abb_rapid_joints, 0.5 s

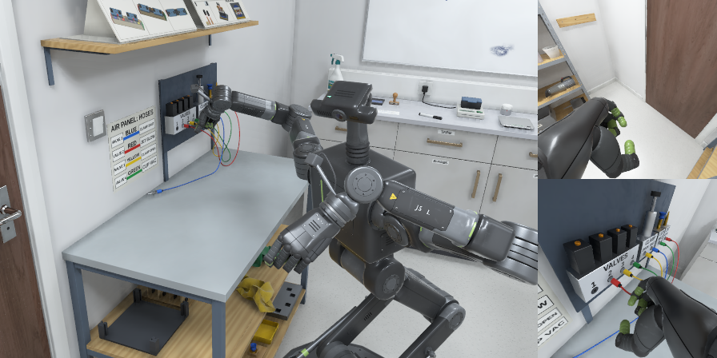R joints 84 118 -57 105 58 -92 111, 257 -729 228, 44 -23 -87, -46 -89 0, 14, tips 17 26 106, 17 67 108, 7 44 74, -10 40 66, -22 39 60. L joints -12 107 53 120 95 -68 77, 461 277 284, 18 -45 -88, -93 -36 0, 13, tips 17 -27 106, 17 -67 107, 6 -44 74, -10 -40 66, -22 -39 59. Torso joints 181. Base. Camera 870 947 792, -45 -80 -39, -88 48 4
T_ROB_R: MoveAbsJ [84.3,117.7,-56.7,104.7,58.3,-91.7,111.2], vmax, fine, tool0;
T_ROB_R: g_MoveTo 14.3;
T_ROB_R: Set_thumb [16.7,26.2,106.5];
T_ROB_R: Set_index [17.2,67.5,108.1];
T_ROB_R: Set_middle [6.5,43.5,74.0];
T_ROB_R: Set_ring [-9.7,40.1,65.8];
T_ROB_R: Set_little [-21.6,38.9,59.6];
T_ROB_L: MoveAbsJ [-11.9,107.3,52.5,119.7,94.7,-68.0,77.4], vmax, fine, tool0;
T_ROB_L: g_MoveTo 13.1;
T_ROB_L: Set_thumb [16.8,-27.2,106.2];
T_ROB_L: Set_index [17.3,-66.8,107.3];
T_ROB_L: Set_middle [6.5,-43.7,74.1];
T_ROB_L: Set_ring [-10.0,-40.2,65.8];
T_ROB_L: Set_little [-21.7,-39.2,59.3];
Set_torso [180.8];
Set_base [0.0,0.0,0.0];

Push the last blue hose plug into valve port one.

T_ROB_R: MoveAbsJ [81.6,108.2,-70.9,101.7,54.1,-67.6,111.0], vmax, fine, tool0;
T_ROB_R: g_MoveTo 14.4;
T_ROB_R: Set_thumb [16.8,25.9,106.5];
T_ROB_R: Set_index [17.3,67.3,108.5];
T_ROB_R: Set_middle [6.6,43.9,73.7];
T_ROB_R: Set_little [-21.4,39.0,59.7];
T_ROB_L: Set_thumb [16.8,-27.1,106.2];
T_ROB_L: Set_index [17.3,-66.6,107.2];
T_ROB_L: Set_middle [6.5,-43.7,74.3];
T_ROB_L: Set_ring [-10.0,-40.0,65.1];
T_ROB_L: Set_little [-20.9,-38.7,59.4];
